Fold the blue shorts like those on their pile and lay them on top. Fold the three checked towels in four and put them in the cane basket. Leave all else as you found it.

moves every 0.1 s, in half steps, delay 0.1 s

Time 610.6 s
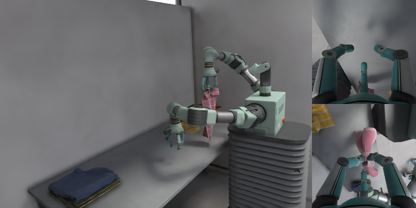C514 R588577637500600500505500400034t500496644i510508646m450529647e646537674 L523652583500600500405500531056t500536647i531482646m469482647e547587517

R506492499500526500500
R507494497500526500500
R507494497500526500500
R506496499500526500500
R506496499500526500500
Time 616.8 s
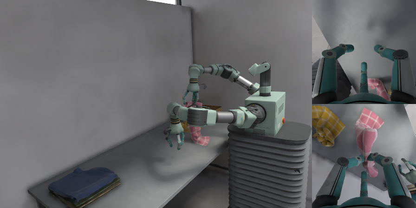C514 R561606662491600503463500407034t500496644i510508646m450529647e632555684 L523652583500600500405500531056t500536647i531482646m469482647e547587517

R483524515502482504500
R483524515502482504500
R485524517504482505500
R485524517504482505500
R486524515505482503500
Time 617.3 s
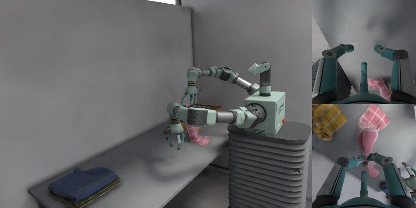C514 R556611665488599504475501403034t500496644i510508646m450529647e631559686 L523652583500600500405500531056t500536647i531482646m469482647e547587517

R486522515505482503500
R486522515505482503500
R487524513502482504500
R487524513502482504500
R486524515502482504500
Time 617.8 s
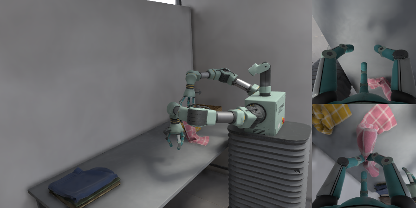C514 R553617668486599505488503401034t500496644i510508646m450529647e629563687 L523652583500600500405500531056t500536647i531482646m469482647e547587517

R486522515505482503500
R486524515505482503500
R484524514505482503500
R484526514504484505500
R483528515504484505500
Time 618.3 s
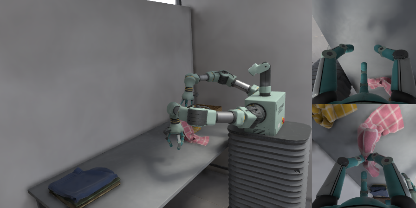C514 R549622671483598506500506400034t500496644i510508646m450529647e627566688 L523652583500600500405500531056t500536647i531482646m469482647e547587517

R485528517505482503500
R484528518505482503500
R482530517505482503500
R481532519505482503500
R481532519505484503500
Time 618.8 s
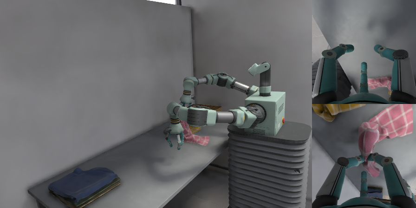C514 R545628674480598507512509401034t500496644i510508646m450529647e625571689 L523652583500600500405500531056t500536647i531482646m469482647e547587517

R482532517505484503500
R483530515505486503500
R484528514505486503500
R486526515505486503500
R487524513503488502500
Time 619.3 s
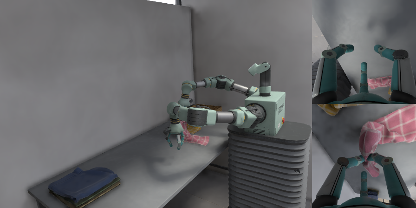C514 R541635678478597508522513403034t500496644i510508646m450529647e623576689 L523652583500600500405500531056t500536647i531482646m469482647e547587517

R487522513502488504500
R491520511502490504500
R492518509503492502500
R494514510503492502500
R495514508
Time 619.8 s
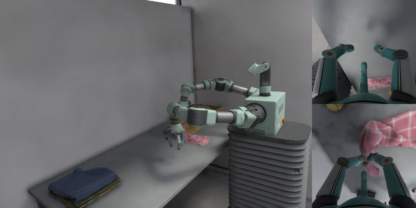C514 R538639680476597508529515406034t500496644i510508646m450529647e622580689 L523652583500600500405500531056t500536647i531482646m469482647e547587517

R496512507502494501500
R497508505
hold
R502500501
hold
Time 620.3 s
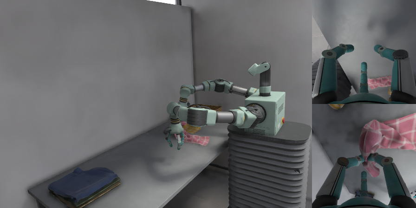C514 R536642681475597508531516406034t500496644i510508646m450529647e621581689 L523652583500600500405500531056t500536647i531482646m469482647e547587517

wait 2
R500498500501498503500
R497498501
R493500500502496504500
R488502500503496507500
R484506499505494508500
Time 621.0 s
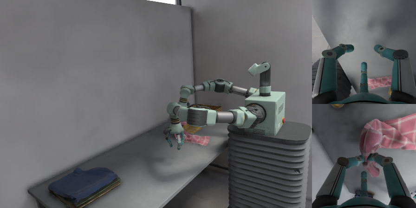C514 R535642681474596509532517407034t500496644i510508646m450529647e621582688 L523652583500600500405500531056t500536647i531482646m469482647e547587517

R478508501504492509500
R476510501505490510500
R471510501506490513500
R469510500506490513500
R469510500506490513500
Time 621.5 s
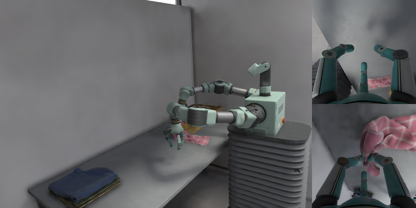C514 R530644681467594510536523410034t500496644i510508646m450529647e619585687 L523652583500600500405500531056t500536647i531482646m469482647e547587517

R469512500506490513500
R471514501508490514500
R469514500508490514500
R468514501508490514500
R468516501507490516500
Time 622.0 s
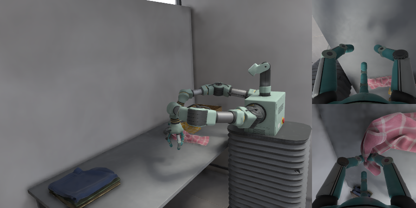C514 R523647681458590512540530414034t500496644i510508646m450529647e617589686 L523652583500600500405500531056t500536647i531482646m469482647e547587517

R468516501507490516500
R470518503507490516500
R470518503508492514500
R470518503508492514500
R470518503508492514500
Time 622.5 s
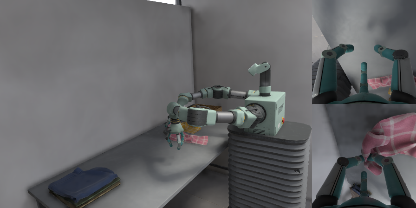C514 R515651682448585513542538418034t500496644i510508646m450529647e615595685 L523652583500600500405500531056t500536647i531482646m469482647e547587517

R470516503508492514500
R472516504507494516500
R473516502507494516500
R473516505506496518500
R475516503507496516500
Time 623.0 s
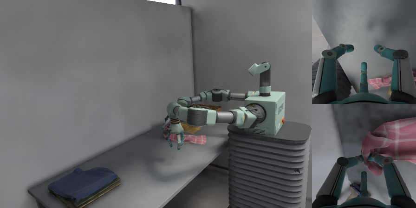C514 R508655682440579514542546422034t500496644i510508646m450529647e614601683 L523652583500600500405500531056t500536647i531482646m469482647e547587517

R477514502505496515500
R482512503506496513500
R485510502504496512500
R489506503
R494504501503498507500
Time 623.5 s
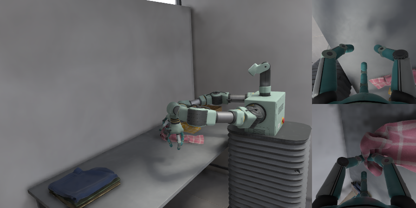C514 R503658683432572515540553425034t500496644i510508646m450529647e613605681 L523652583500600500405500531056t500536647i531482646m469482647e547587517

hold
R503498499
hold
hold
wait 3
R507496500
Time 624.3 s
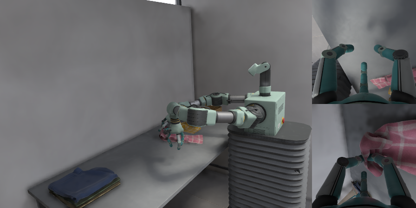C514 R502659683431571515539554426034t500496644i510508646m450529647e613606681 L523652583500600500405500531056t500536647i531482646m469482647e547587517

hold
hold
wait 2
R508494498
R510492499499500497500
R513490499
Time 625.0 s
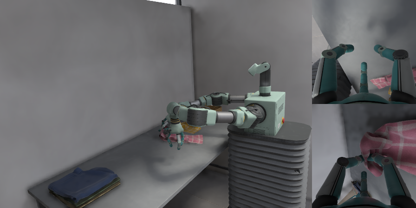C514 R502658683431571515539554426034t500496644i510508646m450529647e613606681 L523652583500600500405500531056t500536647i531482646m469482647e547587517

R515488498499500494500
R517486496500500493500
R519484496499500490500
R522482495499498490500
R525480494499498490500
